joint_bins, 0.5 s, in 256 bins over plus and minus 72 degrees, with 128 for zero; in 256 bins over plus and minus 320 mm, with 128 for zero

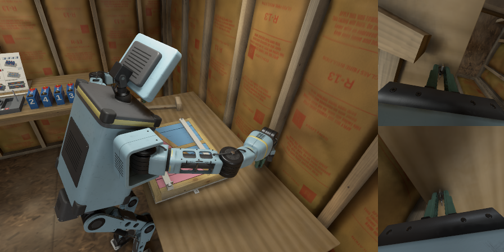R joints 108 38 -82 48 83 -87 -54, 648 -416 4, 0 0 -100, -89 45 0, 15. L joints 102 76 -82 83 87 -83 -7, 479 558 5, 0 0 -100, 24 97 0, 15. Torso joints 402. Base. Camera -171 -788 843, 52 62 -59, 78 -62 4

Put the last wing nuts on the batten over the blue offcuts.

133 129 130 131 128 122 129 20 132 129 132 129 128 120 128 19 128 128 128 128
